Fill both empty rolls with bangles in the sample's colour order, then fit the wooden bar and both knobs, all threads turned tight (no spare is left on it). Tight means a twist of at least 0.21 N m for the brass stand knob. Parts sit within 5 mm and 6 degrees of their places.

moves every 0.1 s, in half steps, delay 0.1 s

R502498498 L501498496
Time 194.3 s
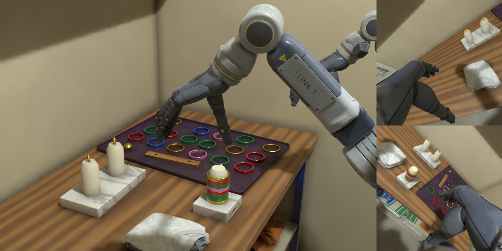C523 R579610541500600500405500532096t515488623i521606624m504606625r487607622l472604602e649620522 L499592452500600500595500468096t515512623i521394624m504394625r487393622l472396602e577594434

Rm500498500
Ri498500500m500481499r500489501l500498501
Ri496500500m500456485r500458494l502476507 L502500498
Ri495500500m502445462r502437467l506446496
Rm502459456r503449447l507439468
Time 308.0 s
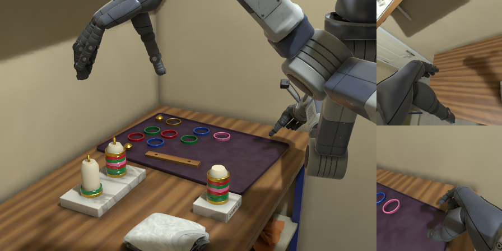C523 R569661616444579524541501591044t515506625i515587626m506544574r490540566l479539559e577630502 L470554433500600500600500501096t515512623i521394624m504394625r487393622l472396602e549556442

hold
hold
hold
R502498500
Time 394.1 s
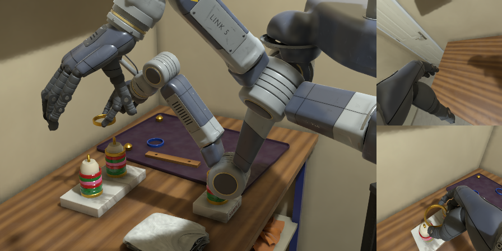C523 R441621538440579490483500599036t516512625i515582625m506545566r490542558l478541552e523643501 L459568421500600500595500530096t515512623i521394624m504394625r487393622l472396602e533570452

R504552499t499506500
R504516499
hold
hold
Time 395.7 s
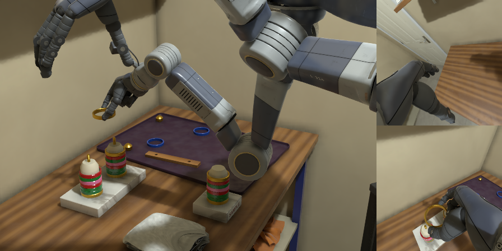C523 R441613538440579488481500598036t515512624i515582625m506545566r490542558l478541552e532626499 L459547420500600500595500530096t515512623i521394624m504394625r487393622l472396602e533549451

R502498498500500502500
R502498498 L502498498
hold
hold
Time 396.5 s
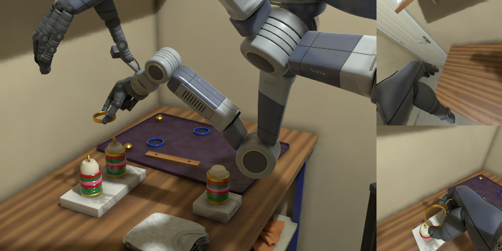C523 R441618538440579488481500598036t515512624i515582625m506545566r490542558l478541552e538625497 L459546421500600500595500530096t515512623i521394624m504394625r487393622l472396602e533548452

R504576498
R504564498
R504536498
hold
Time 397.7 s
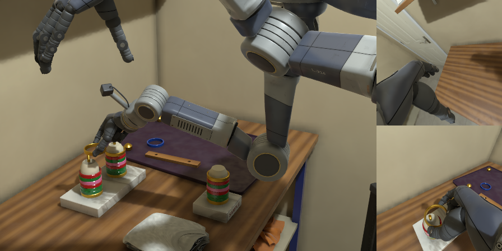C523 R433639535440579488481500598036t517512624i515582625m506545566r490542558l478541552e541626496 L459546421500600500595500530096t515512623i521394624m504394625r487393622l472396602e533548452

R496544497
R502540498
R504532498
R504518499
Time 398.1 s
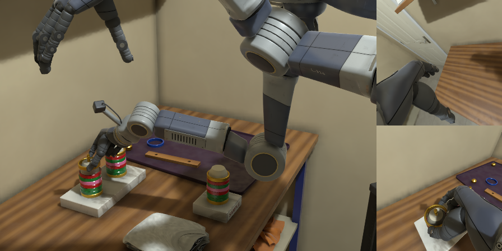C523 R429649535440579489482500598036t516512625i515582625m506545566r490542558l478541552e541626496 L459546421500600500595500530096t515512623i521394624m504394625r487393622l472396602e533548452

hold
hold
hold
Rt500505500i500495500
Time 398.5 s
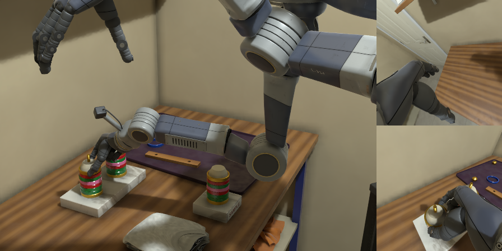C523 R429652535440579489482500598036t516512625i515582625m506545566r490542558l478541552e541626496 L459546421500600500595500530096t515512623i521394624m504394625r487393622l472396602e533548452

Rt500502500i500498500
Rt500499500i500501500
Rt500498500i500502500
Rt500497500i500503500
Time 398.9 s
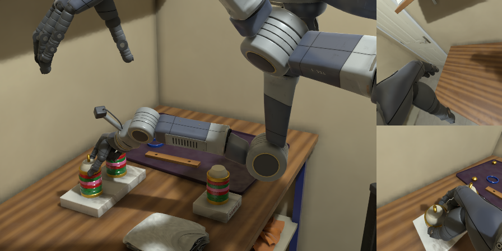C523 R429652535440579489482500598038t515511625i515583625m506545566r490542558l478541552e541626496 L459546421500600500595500530096t515512623i521394624m504394625r487393622l472396602e533548452

Rt500496500i500504500
Rm500500502r500500502l500500502
Rm500499505
R504496498m500500506r500497504l501498503
R514488500m500500505r500498504l501498503
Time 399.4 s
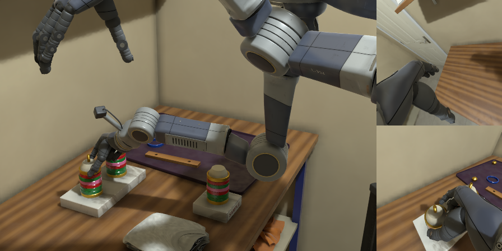C523 R429652535440579489482500598044t515507625i515587626m506544568r490542559l478541554e541626496 L459546421500600500595500530096t515512623i521394624m504394625r487393622l472396602e533548452

R529476502m500500504r500500503l500500503
R543458506r500501503l500500503
R552444509r500500502
R552440509r500500502l501499502
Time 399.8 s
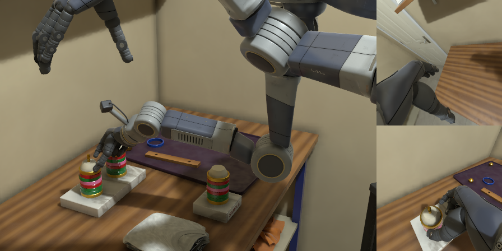C523 R434647536440579489482500598044t515506625i515587626m506544574r490541563l478540558e545626495 L459546421500600500595500530096t515512623i521394624m504394625r487393622l472396602e533548452

R543444506r500499501
R527466503r500499501
hold
R502498500
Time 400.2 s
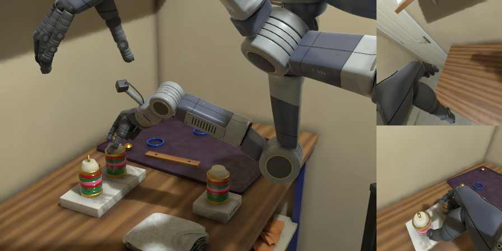C523 R443636537440579489482500598044t515506625i515587625m506544574r490540566l479539559e549626494 L459546421500600500595500530096t515512623i521394624m504394625r487393622l472396602e533548452

hold
hold
hold
Rt500499500i501501500m500500501
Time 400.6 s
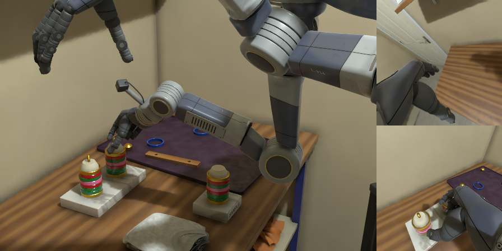C523 R443636537440579489482500598044t515506625i515587625m506544574r490540566l479539560e549626494 L459546421500600500595500530096t515512623i521394624m504394625r487393622l472396602e533548452

Rt499495501i502506501m499501512
Rt499489500i505511500m499509532
Rt500485499i506512500m499537547
Rt500487498i507511499m501559537
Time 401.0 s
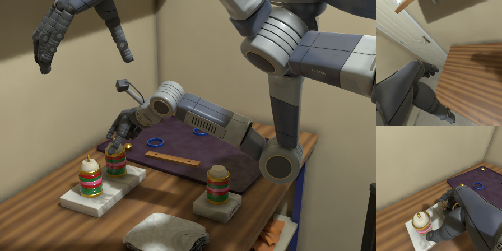C523 R443636537440579489482500598058t515499625i518596626m505547598r490540566l479539560e549626494 L459546421500600500595500530096t515512623i521394624m504394625r487393622l472396602e533548452

Ri504507498m501546517
Rt500497499m501528502
Rm501511499
hold
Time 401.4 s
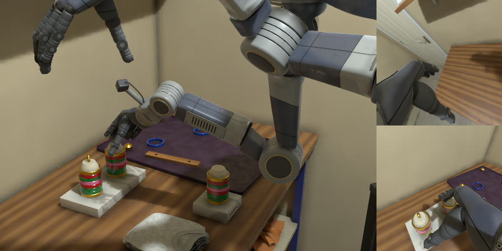C523 R443636537440579489482500598096t515488623i523601626m506602626r490540566l479539560e549626494 L459546421500600500595500530096t515512623i521394624m504394625r487393622l472396602e533548452

hold
R512510529499508492500t500509501i501498500m500495500
R522520560498516482500t500516501i501491499m500488500
R530526577497520476500t500515501i501492499m500488500
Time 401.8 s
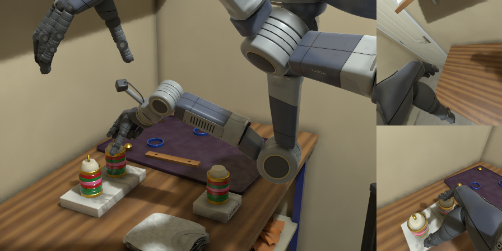C523 R445638542443582491486501599092t515493624i523598627m507603625r490540566l479539560e548626494 L459546420500600500595500530096t515512623i521394624m504394625r487393622l472396602e533548452

R535530582497522474500t500512500m500488500
R541532581497522474500t500513500i500492499m500488500
R547532579497522474500t500514500i500488500m500488500
R554532574499524474500t500505500i500487500m500488500
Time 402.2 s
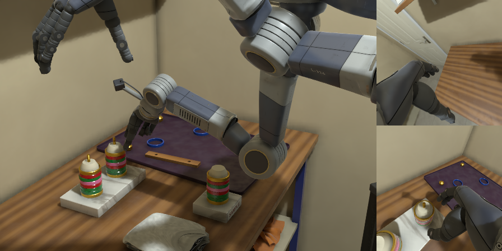C523 R453646560459591496503505600061t515511624i524587625m507587625r490540566l479539560e539625497 L459546421500600500595500530096t515512623i521394624m504394625r487393622l472396602e533548452

R558532571499524474500t500503500i500495500m500495500
R563534566499524474500t500502500i500495500m500495500
R569534562496524472500m500497500e479494527
R572534557496522472500t500501500i500499500m500499500
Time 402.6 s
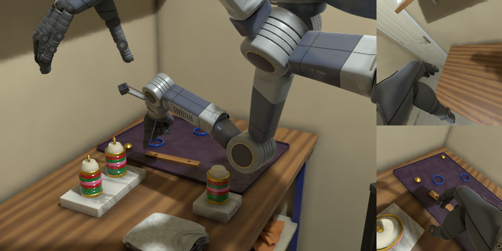C523 R467654576477597500522505597046t515517624i524577625m507578625r490540566l479539560e532624501 L459546421500600500595500530096t515512623i521394624m504394625r487393622l472396602e533548452

R573532553499522474500t501505499i499497499m500497499r500501498l500501498
R570528543499522476500t500501500i500499500m500499500r500501500l500501500
R563522536499518480500t500505500i500497500m500497500r500500499l500500499
R539514519498510488500t500499501i500500501m500500501r500500501l500500501
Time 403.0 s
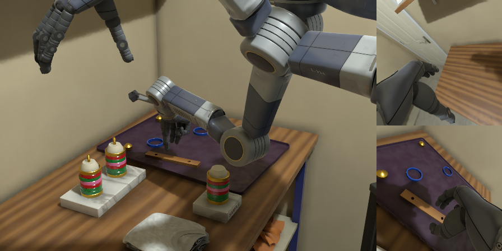C523 R483661587497600500538502592041t515519624i524575625m507575625r490541565l479540559e529623506 L459546421500600500595500530096t515512623i521394624m504394625r487393622l472396602e533548452

hold
R502498498502500500500t500497500i500501500m500501500r500500501
hold
R500502500
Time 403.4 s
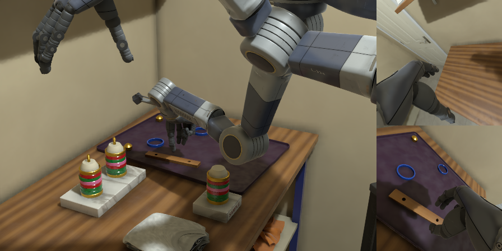C523 R486662589500600500541500591041t515519625i524575625m507575625r490540566l478540559e529622507 L459546421500600500595500530096t515512623i521394624m504394625r487393622l472396602e533548452

R490522513
R481542525
R483548522
R488544516502500502500
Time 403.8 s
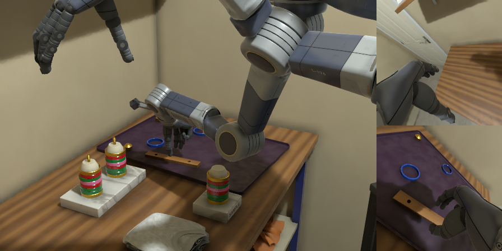C523 R483669592500600500541500591042t515518624i524575625m507575625r490540566l478540559e526621509 L459546421500600500595500530096t515512623i521394624m504394625r487393622l472396602e533548452

R495534507
R500524500
R504512498
hold
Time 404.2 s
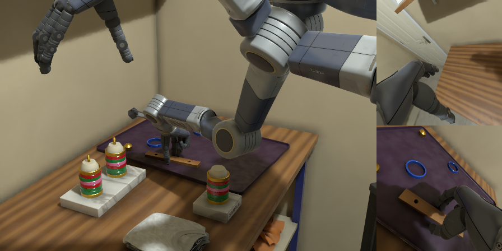C523 R481676594500600500541500591042t515518624i524575625m507575625r490540566l478540559e525620511 L459546421500600500595500530096t515512623i521394624m504394625r487393622l472396602e533548452

hold
Rt500505500i500496500m500496500
Rt500513500i500488500m500488500
Ri500488500m500488500
Rt500512500i500489500m500489500
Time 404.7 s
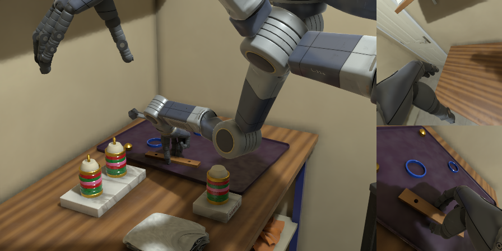C523 R481676594500600501541500591033t515522625i524571625m507571625r490540566l478540559e525620511 L459546421500600500595500530096t515512623i521394624m504394625r487393622l472396602e533548452

Rt500503499i500499499m500500499
Rt501510496i499497498m499497497r500500498l501500498
Rt502517494i498494497m499495496r500500497
Rm499493497l501500497
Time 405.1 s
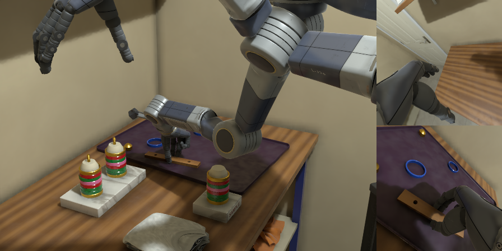C523 R481676594500600501541500591025t515527625i524566625m507566625r490540565l478540559e525620511 L459546421500600500595500530096t515512623i521394624m504394625r487393622l472396602e533548452

Rt501516496i499491498m500492498r500500497
Rr500500497l501500498
Rl500500498
Rr500500497l500500498
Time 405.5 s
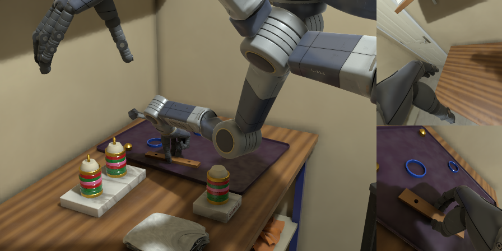C523 R481676594500600501541500591023t515528624i524566625m506566625r490540562l479540556e525620511 L459546421500600500595500530096t515512623i521394624m504394625r487393622l472396602e533548452

hold
Rr500501497l500501498
R502492500
R502484498
R500472498r500501498l500501498
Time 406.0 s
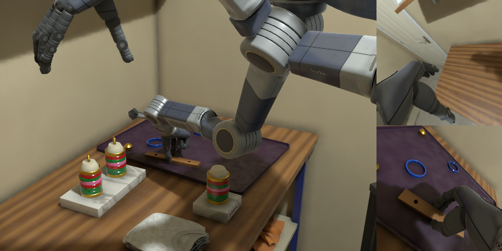C523 R481676594500600501541500591023t515528624i524566625m506566625r490541558l478541553e525620511 L459546421500600500595500530096t515512623i521394624m504394625r487393622l472396602e533548452

R498462496500498500500
R491446491500486500500
R488434487500474500500r499502499
R484430484500468500500
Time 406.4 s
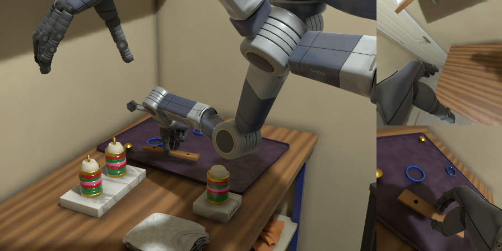C523 R480668593500600501537500593023t515528624i524566625m506566625r490542556l478542551e525621510 L459546421500600500595500530096t515512623i521394624m504394625r487393622l472396602e533548452

R480430482500466500500
R478432483500464500500
R477432481500462500500
R477432481500462500500
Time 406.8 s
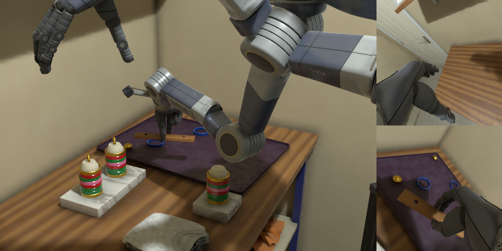C523 R475653590500600501511499599023t515528624i524566625m506566625r490543556l478542551e527621508 L459546421500600500595500530096t515512623i521394624m504394625r487393622l472396602e533548452

R475434479500464500500
R472440473500464500500
R467450464500464500500
R462462455500462500500
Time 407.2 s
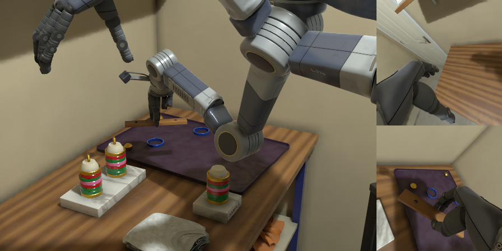C523 R469639585500600501483499598023t515528624i524566625m506566625r490543556l478542551e526621509 L459546421500600500595500530096t515512623i521394624m504394625r487393622l472396602e533548452

R459476447500462500500
R457488445500464500500
R455494445498464500500
R449498450498464500500
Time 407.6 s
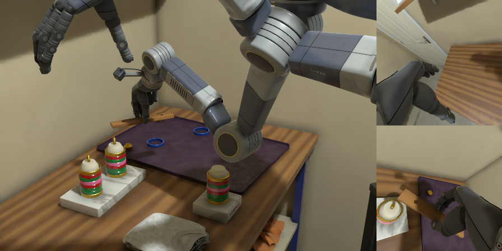C523 R459633574500600501455499590023t515528624i524566625m506566625r490543556l478542551e525621508 L459546421500600500595500530096t515512623i521394624m504394625r487393622l472396602e533548452

R446498457500464500500e491494509
R441498461500462502500
R439498466500464502500
R437498468500464500500
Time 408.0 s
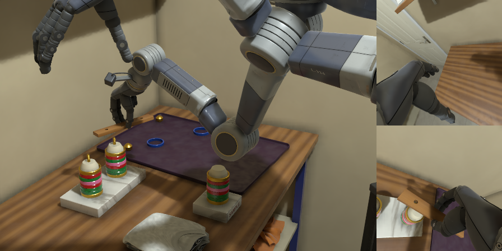C523 R447633564500600501432500573023t515528624i524566625m506566625r490543556l478542551e523620510 L459546421500600500595500530096t515512623i521394624m504394625r487393622l472396602e533548452

R436496472500464500500
R436496476500464502500
R441498479500466502500
R466498486500480500500
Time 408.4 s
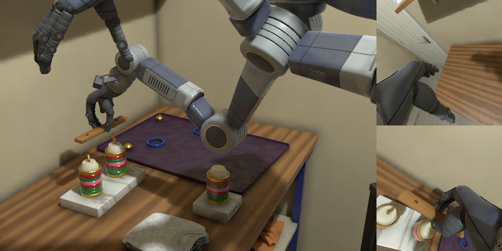C523 R432633558500600501414500552023t515528624i524566625m506566625r490543556l478542551e516616513 L459546421500600500595500530096t515512623i521394624m504394625r487393622l472396602e533548452

R491496495
hold
R504496498498500502500
hold
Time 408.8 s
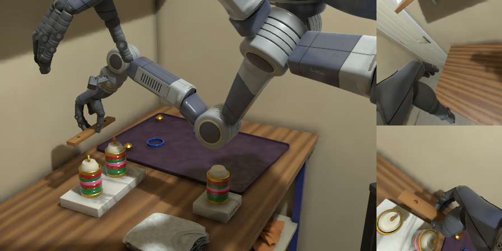C523 R427633557501600501410500544023t515528624i524566625m506566625r490543556l478542551e514614514 L459546421500600500595500530096t515512623i521394624m504394625r487393622l472396602e533548452

R504498499
hold
hold
R521502479
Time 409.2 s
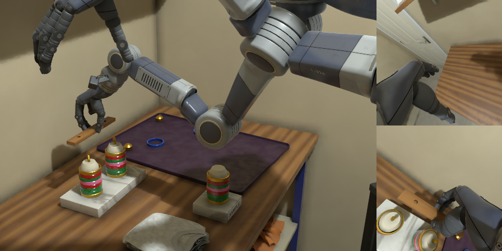C523 R427633557500600500410500544023t515528624i524566625m506566625r490543556l478542551e514614514 L459546421500600500595500530096t515512623i521394624m504394625r487393622l472396602e533548452

R537508461502502500500
R537512459 L506498497
R530512468500502500500
R518516484
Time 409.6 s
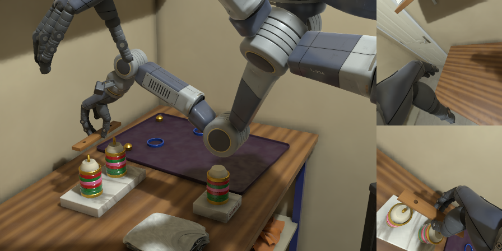C523 R432635551500600501410499544023t515528624i524566625m506566625r490543556l478542551e520618510 L459546421500600500595500530096t515512623i521394624m504394625r487393622l472396602e533548452

R507516493
R504510498
hold
hold
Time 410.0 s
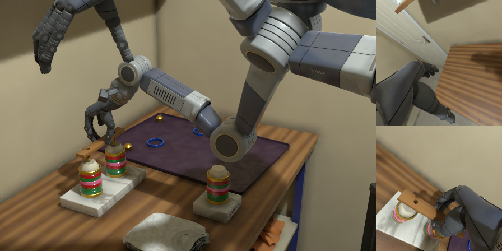C523 R435639548500600501411500545023t515528624i524566625m506566625r490543556l478542551e523620508 L459546421500600500595500530096t515512623i521394624m504394625r487393622l472396602e533548452

hold
R502502498
R502506498498500502500
R502508498
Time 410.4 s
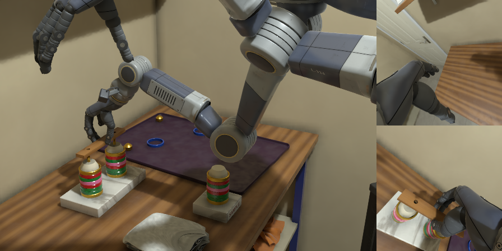C523 R435639548500600501411500545023t515528624i524566625m506566625r490543556l478542551e523620508 L459546421500600500595500530096t515512623i521394624m504394625r487393622l472396602e533548452

R504508499
hold
hold
R502498498
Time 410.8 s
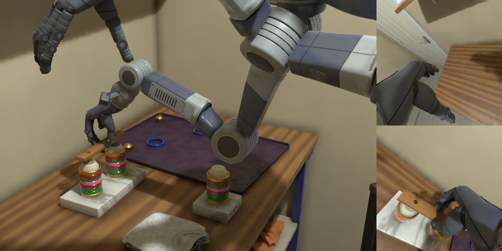C523 R435641548499600500411499545023t515528624i524566625m506566625r490543556l478542551e524620507 L459546421500600500595500530096t515512623i521394624m504394625r487393622l472396602e533548452

hold
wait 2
R502502500
R504510499
R504514498
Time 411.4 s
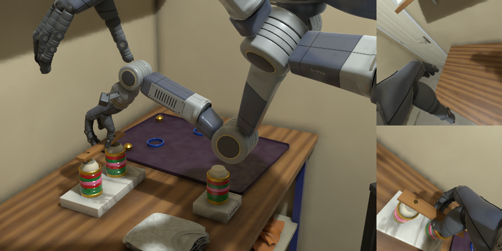C523 R434642548499600500411499545023t515528624i524566625m506566625r490543556l478542551e524620507 L459546421500600500595500530096t515512623i521394624m504394625r487393622l472396602e533548452

R502514498
R502510498
R504506499
R504502499
